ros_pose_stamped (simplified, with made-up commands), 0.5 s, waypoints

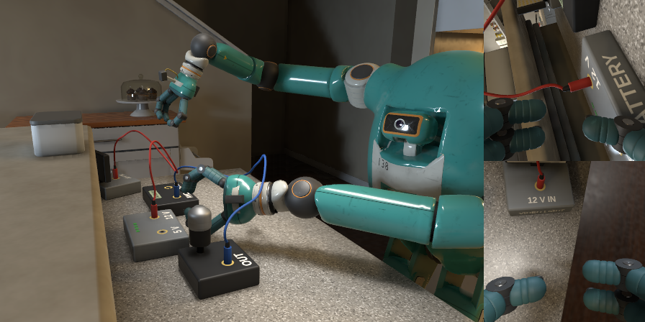R 555 -468 1078, 45 -17 -88, 13 -96 25, 26, tips 0 -22 130, 12 21 131, -12 21 130. L 650 -77 987, 67 -73 -14, 14 31 -94, 26, tips 0 22 130, 12 -21 131, -12 -22 131. Base. Camera 902 615 1250, -47 -85 -24, -88 48 0
right_pose: {position: {x: 0.5551, y: -0.4676, z: 1.0784}, orientation: {x: 0.965, y: 0.092, z: 0.221, w: 0.110}}
right_gripper: {position: 0.0262}
right_thumb: {thumb_x: 0.0000, thumb_y: -0.0221, thumb_z: 0.1297}
right_index: {index_x: 0.0115, index_y: 0.0212, index_z: 0.1309}
right_middle: {middle_x: -0.0115, middle_y: 0.0213, middle_z: 0.1303}
left_pose: {position: {x: 0.6495, y: -0.0767, z: 0.9873}, orientation: {x: -0.159, y: 0.737, z: -0.565, w: 0.334}}
left_gripper: {position: 0.0264}
left_thumb: {thumb_x: 0.0000, thumb_y: 0.0220, thumb_z: 0.1297}
left_index: {index_x: 0.0115, index_y: -0.0212, index_z: 0.1308}
left_middle: {middle_x: -0.0115, middle_y: -0.0217, middle_z: 0.1312}
base: {forward: 0.0000, left: 0.0000, turn_left: 0.000}

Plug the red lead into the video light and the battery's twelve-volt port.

right_pose: {position: {x: 0.5528, y: -0.4686, z: 1.0780}, orientation: {x: 0.966, y: 0.091, z: 0.214, w: 0.111}}
right_thumb: {thumb_x: 0.0000, thumb_y: -0.0227, thumb_z: 0.1298}
right_index: {index_x: 0.0115, index_y: 0.0211, index_z: 0.1310}
right_middle: {middle_x: -0.0115, middle_y: 0.0211, middle_z: 0.1302}
left_pose: {position: {x: 0.6368, y: -0.0691, z: 0.9859}, orientation: {x: -0.116, y: 0.759, z: -0.531, w: 0.360}}
left_index: {index_x: 0.0115, index_y: -0.0211, index_z: 0.1309}
left_middle: {middle_x: -0.0115, middle_y: -0.0214, middle_z: 0.1311}
base: {forward: 0.0001, left: 0.0000, turn_left: 0.000}
